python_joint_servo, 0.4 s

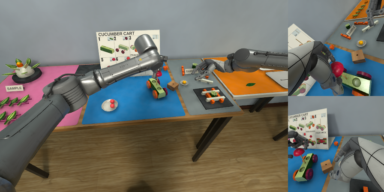R joints 71 83 -82 98 128 -21 20, 693 -345 137, 0 71 -71, 100 0 0, 17, tips 15 28 134, 17 74 135, 7 47 81, -11 44 71. L joints 74 15 -59 77 47 -68 46, 737 -145 125, -1 -7 -100, -87 49 -2, 33, tips 14 -17 124, 17 -85 126, 7 -47 80, -11 -44 71. Torso joints 677. Base. Camera 138 -10 556, 71 -6 -71, -9 -100 0
right.servo_j([1.236, 1.443, -1.430, 1.710, 2.237, -0.365, 0.354])
right.gripper.move(0.017)
right.move_thumb(0.015, 0.028, 0.134)
right.move_index(0.017, 0.074, 0.135)
right.move_middle(0.007, 0.047, 0.081)
right.move_ring(-0.011, 0.044, 0.071)
left.servo_j([1.294, 0.254, -1.038, 1.351, 0.824, -1.193, 0.806])
left.gripper.move(0.033)
left.move_thumb(0.014, -0.017, 0.124)
left.move_index(0.017, -0.085, 0.126)
left.move_middle(0.007, -0.047, 0.080)
left.move_ring(-0.011, -0.044, 0.071)
torso.move(0.677)
base.move(0.000, 0.000, 0.000)

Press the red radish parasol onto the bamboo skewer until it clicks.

right.gripper.move(0.016)
right.move_thumb(0.015, 0.027, 0.134)
left.servo_j([1.294, 0.254, -1.038, 1.348, 0.826, -1.192, 0.805])
left.gripper.move(0.020)
left.move_thumb(0.016, -0.027, 0.122)
left.move_index(0.017, -0.074, 0.123)
